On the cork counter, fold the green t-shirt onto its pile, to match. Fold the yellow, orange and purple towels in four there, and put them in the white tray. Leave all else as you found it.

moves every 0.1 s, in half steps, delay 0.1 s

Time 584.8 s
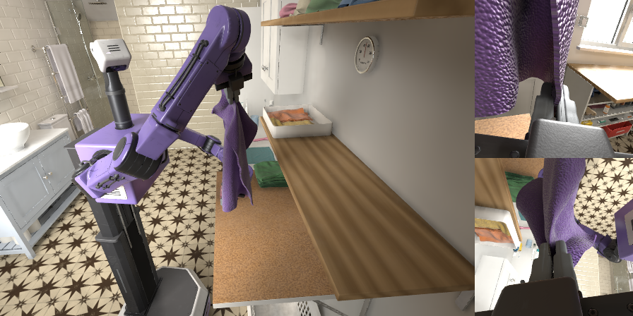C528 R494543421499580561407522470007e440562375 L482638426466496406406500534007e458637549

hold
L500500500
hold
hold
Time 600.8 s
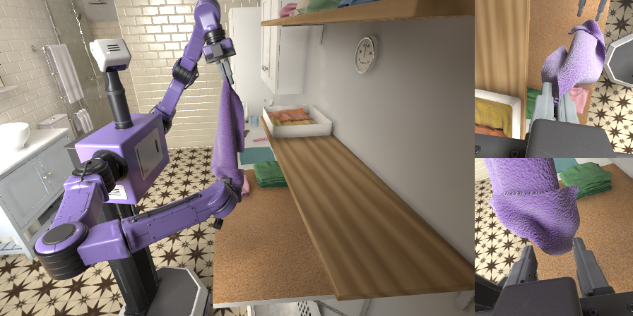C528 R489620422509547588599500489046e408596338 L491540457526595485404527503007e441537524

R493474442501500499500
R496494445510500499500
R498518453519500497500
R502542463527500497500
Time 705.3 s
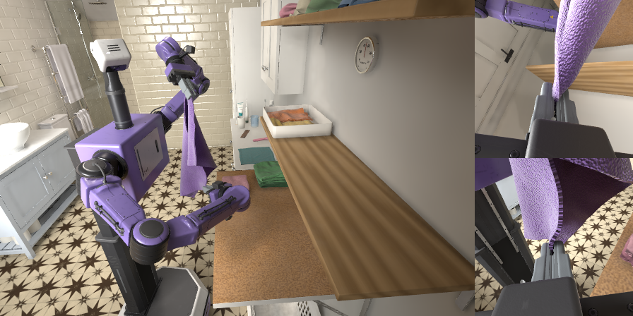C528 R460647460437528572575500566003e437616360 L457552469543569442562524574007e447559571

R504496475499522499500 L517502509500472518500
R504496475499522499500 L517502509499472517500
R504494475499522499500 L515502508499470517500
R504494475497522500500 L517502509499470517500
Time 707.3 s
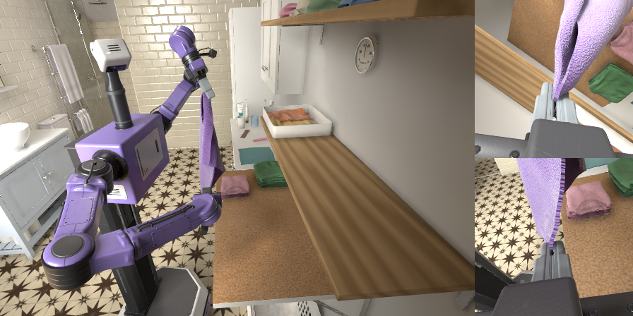C528 R467640440494544590600501506003e405603338 L473555477541589480465535587006e444548560

R510490478493520498500 L518504508498470513500
R510492478494520500500 L517504509499470514500
R508492479494522500500 L515504508499470514500
R507492481494518500500 L514502506499474511500
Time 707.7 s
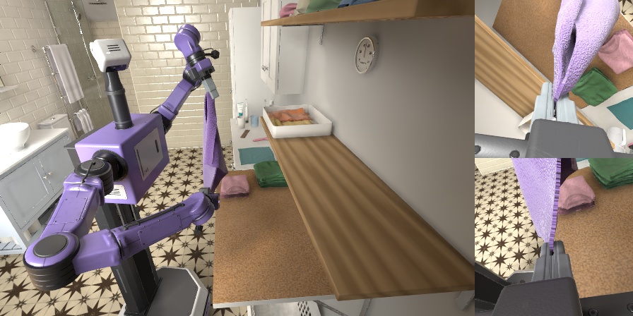C528 R468638436503547588600501496003e401602337 L476556478537592486449533579007e444547558

R505492485494514500500 L511500503500480508500
R503496492497508500500 L507500505500488506500
L503500503
hold
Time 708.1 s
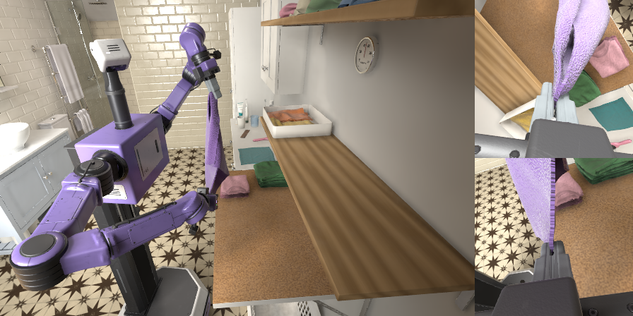C528 R469637433512550586599500487003e396600336 L478556479533594490437530571007e444545556

R500500500
hold
hold
hold
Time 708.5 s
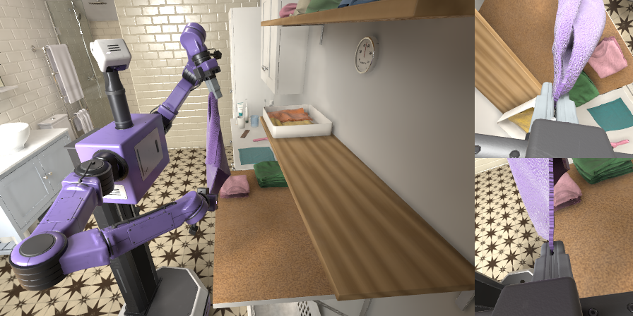C528 R470637433512550586599500486003e396600336 L479556479533594490436530571007e444545556

hold
hold
hold
hold
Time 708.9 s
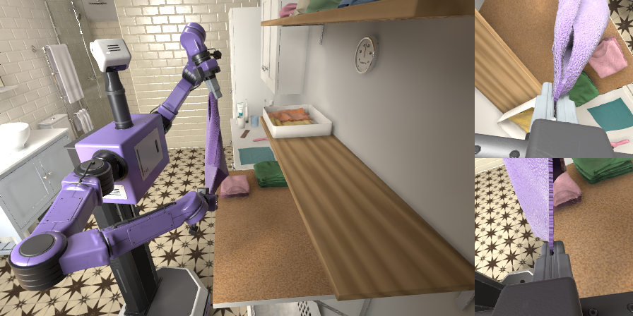C528 R470637433512550586599500486003e396600336 L478556479533594490436530571007e444545556

hold
hold
hold
hold
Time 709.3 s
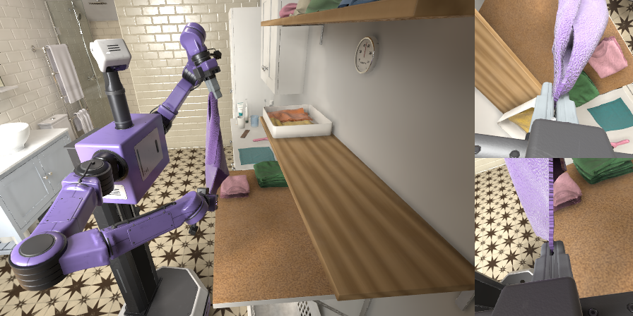C528 R470637433512550586599500486003e396600336 L478556479533594490436530571007e444545556

hold
hold
hold
hold
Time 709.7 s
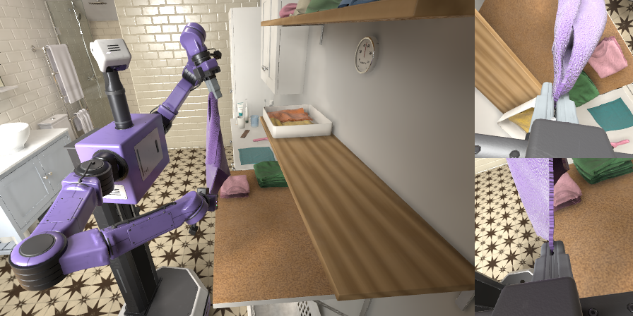C528 R470637433512550586599500486003e396600336 L478556479533594490436530571007e444545556

hold
hold
hold
hold
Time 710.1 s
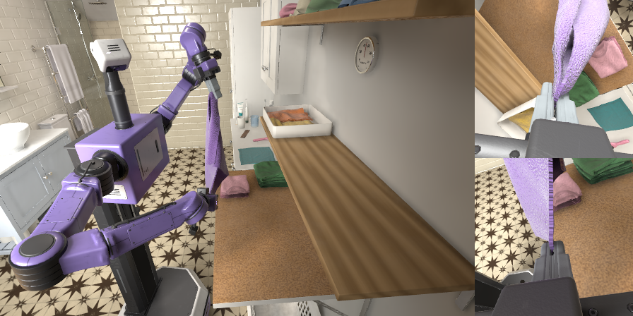C528 R470637433512550586599500486003e396600336 L478556479533594490436530571006e444545556

hold
hold
hold
hold
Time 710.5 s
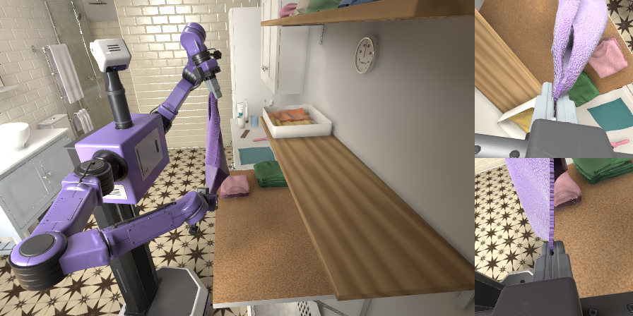C528 R470637433512550586599500486003e396600336 L478556479533594490436530571006e444545556

hold
hold
hold
hold
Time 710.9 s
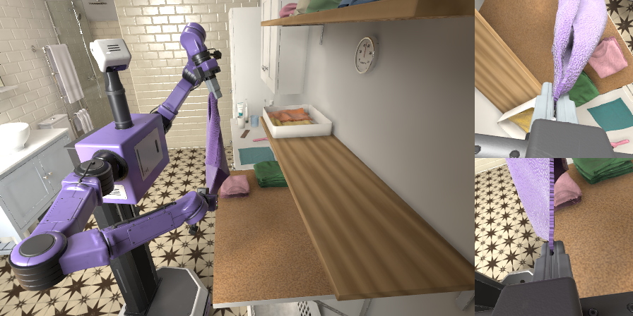C528 R470637433512550586599500486003e396600336 L478556479533594490436530571006e444545556

hold
hold
hold
hold
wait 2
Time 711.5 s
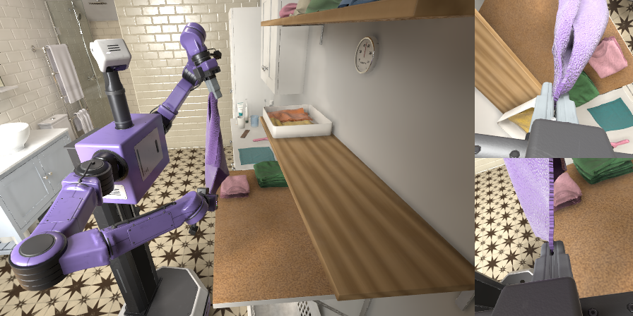C528 R470637433512550586599500486003e396600336 L478556479533594490436530571007e444545556

hold
hold
hold
hold
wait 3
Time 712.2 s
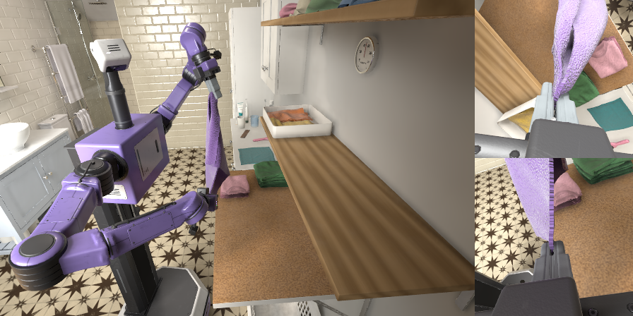C528 R470637433512550586599500486003e396600336 L478556479533594490436530571007e444545556

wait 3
R502496493496500498500 L501504504499496501500
R505492488490500498500 L501510510499492501500
R510486478485500498500 L502516517497488503500
R510482472480500499500 L502522523497484503500
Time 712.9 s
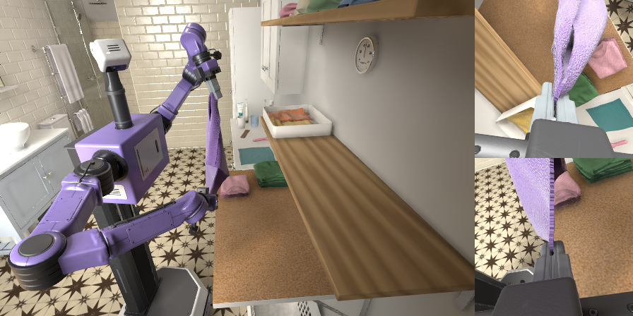C528 R470636432512552584599499486003e396600336 L479557480533594491434530569007e444546557

R512480468479498497500 L503524524496482504500
R513480467479498497500 L502528523497482506500
R513480467479498497500 L502528520497482506500
R514480468479498497500 L502530517497482506500
